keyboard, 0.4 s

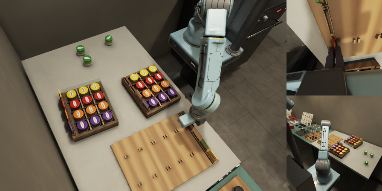R 285 807 392, 0 100 -1, -88 0 -48, 3. Base. Camera 861, 8 84 54, 100 -9 0

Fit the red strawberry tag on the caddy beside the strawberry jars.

> r7 x3
